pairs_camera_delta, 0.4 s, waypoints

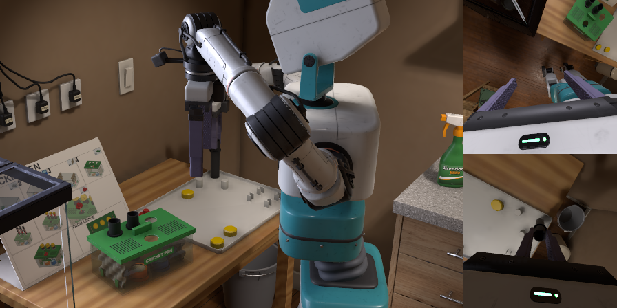R -55 -37 2406, -2 92 40, 30 -37 88, 30. L -61 4 1399, -2 92 40, 9 -40 91, 128. Base. Camera 1063, 2 -92 -40

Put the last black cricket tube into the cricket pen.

R: position x=-9 y=-47 z=-42 rotation rx=+0.2 ry=-0.1 rz=+0.4 grip=-9 | L: position x=+0 y=+0 z=-1
